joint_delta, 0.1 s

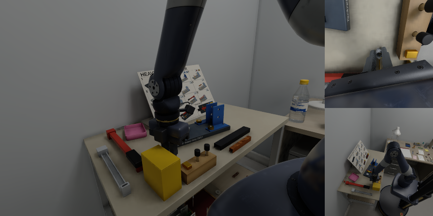R joints -22 45 110 0 25 81, 388 131 28, 0 0 -100, -87 -50 0, 16. Torso joints 537. Camera 24 268 318, 90 -31 -31, -35 -93 -8

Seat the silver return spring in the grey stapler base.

R537467484499550479496
